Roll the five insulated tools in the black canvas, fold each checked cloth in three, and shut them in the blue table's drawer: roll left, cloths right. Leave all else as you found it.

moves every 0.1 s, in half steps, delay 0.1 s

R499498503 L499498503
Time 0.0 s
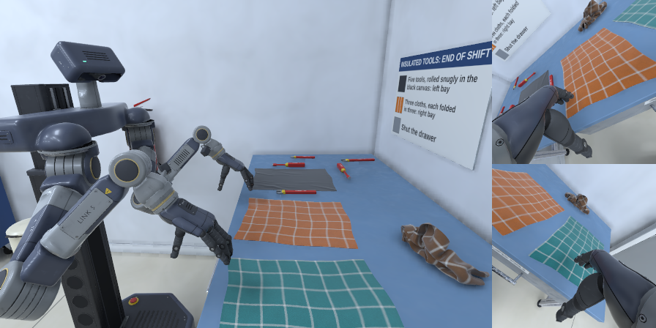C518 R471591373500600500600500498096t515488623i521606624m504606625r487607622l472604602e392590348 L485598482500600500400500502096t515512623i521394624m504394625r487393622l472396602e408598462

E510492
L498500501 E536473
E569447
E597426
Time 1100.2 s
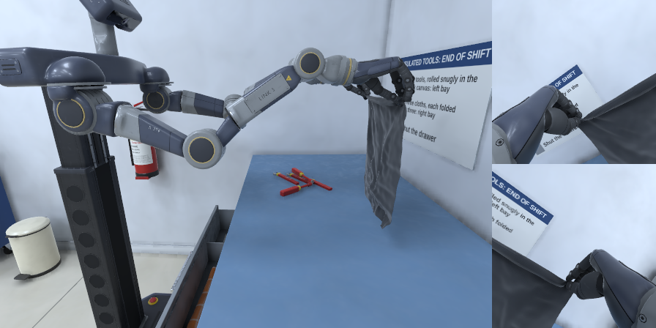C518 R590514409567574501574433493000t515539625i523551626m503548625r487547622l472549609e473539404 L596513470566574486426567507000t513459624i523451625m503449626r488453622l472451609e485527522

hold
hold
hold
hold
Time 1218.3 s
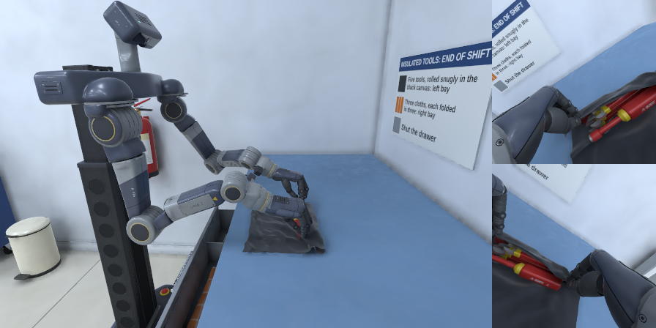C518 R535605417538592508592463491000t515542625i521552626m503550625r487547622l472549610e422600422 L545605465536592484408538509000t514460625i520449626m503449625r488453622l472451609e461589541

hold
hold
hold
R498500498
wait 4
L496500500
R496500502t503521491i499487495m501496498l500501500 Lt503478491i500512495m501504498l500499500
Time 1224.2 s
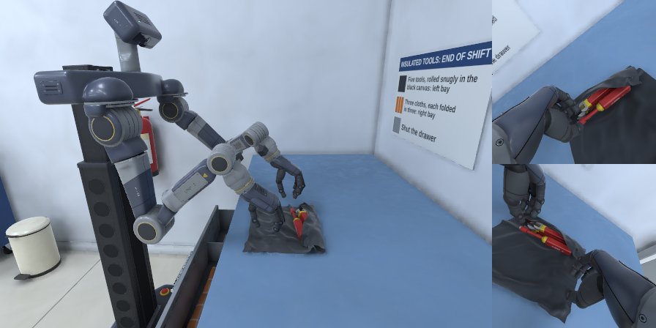C518 R509600417497599512599504490028t514525624i521568625m504568625r487569622l473571609e428599421 L535595456499600494400499510022t515471624i521434625m504434625r487434621l472432609e479575528

R482502498500500504500 L548498459502500504500t500496499i500503499m500502500r500502500l500502500
R484500500500500504500 L544500459500500504500t499504501i500499500m500499501
R488500499 L541502464500500504500t500497499i500503499m500500501l500502500
R492500499500500502500 L532506475502500504500t500502501i500500501m500502500r500501500
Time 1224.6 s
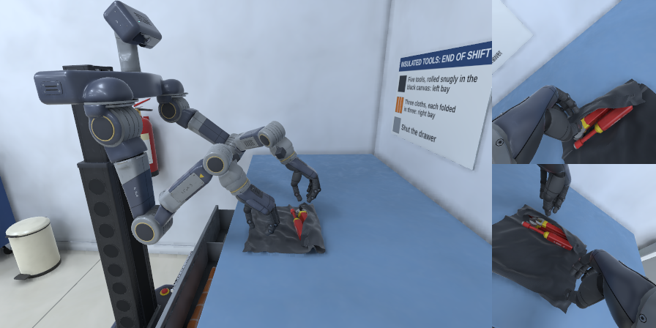C518 R506601416494599513599507490028t514525624i521568625m504568625r487568622l473571609e426599421 L545595447495600496401496510016t515467623i521437625m504435625r487436621l472434609e485566518

R494500501500500502500 L523510488500500504500t500498500i500501500m500501499
L514524497500500504500t501491498i500504499m500503499
L508534501500500504500t500499500i500501500m500501500
L504532502t500496499i500503500m500502500
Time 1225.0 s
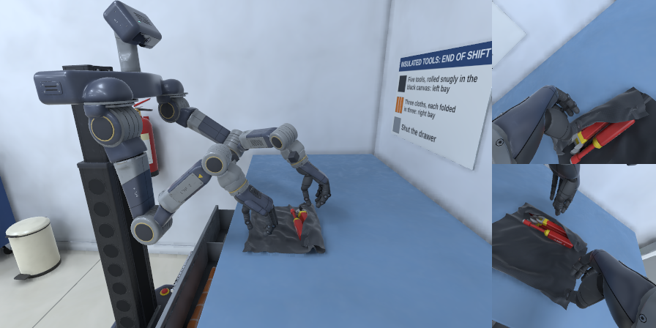C518 R505601416493599513599509490028t514525624i521568625m504568625r487568622l473571609e426600421 L551598443491600498401491510011t516464623i521439625m504436625r488437621l472435609e486561512

L500522500500500502500t499507502i500497501m500501501
L496510500
L492502503
L486500505
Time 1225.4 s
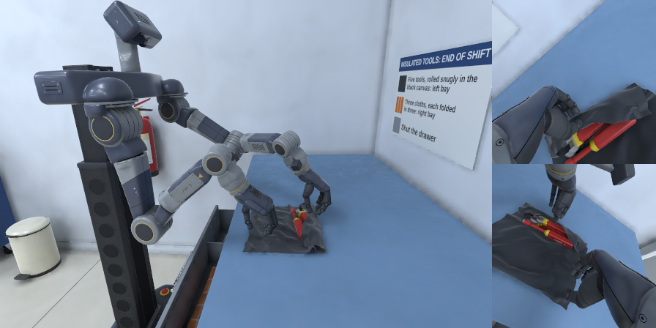C518 R505601416493599513599509490028t514525624i521568625m504568625r487568622l473571609e426600421 L551604443489599498401489510014t515467624i521438625m504438625r488437621l472435609e485562511

L482498504
L478498504
L476498502
L476500504
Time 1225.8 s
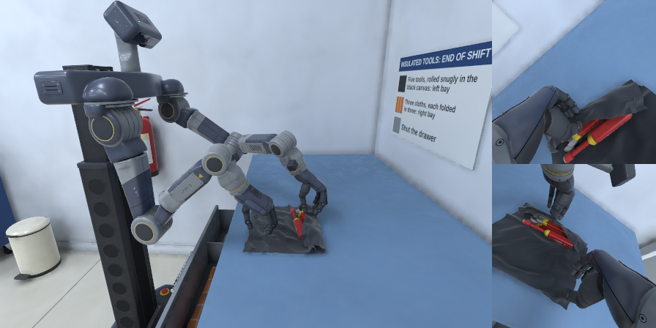C518 R505601416493599513599509490028t514525624i521568625m504568625r487568622l473571609e426600421 L548604443489599498401490510016t515468624i521438625m504438626r488437621l472435609e485564512

L476500504
L474498505e499506512
L474498503
L478500504
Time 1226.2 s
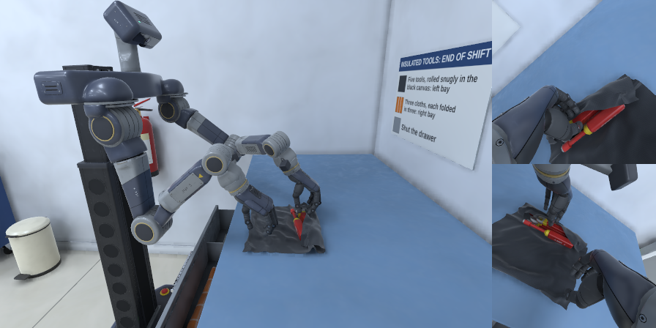C518 R505601416493599513599509490028t514525624i521568625m504568625r487568622l473571609e426600421 L543604444490599498401490510016t515468624i521438625m504438626r488437621l472435609e484567515

L480500504
L480500502
L480504502
L480504504
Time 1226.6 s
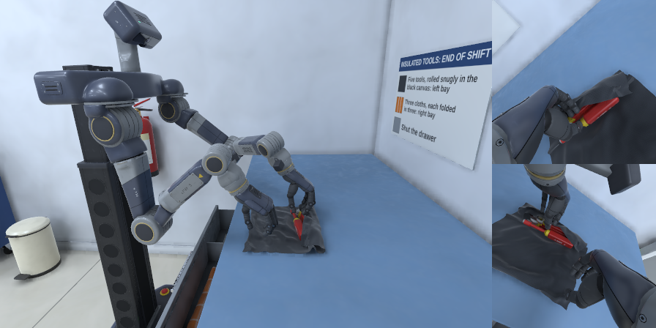C518 R505601416493599513599509490028t514525624i521568625m504568625r487568622l473571609e426600421 L539604444490599498401490510016t515468624i521438625m504438626r488437621l472435609e482569516

L482504504
L482506502
L482508502
L482506504
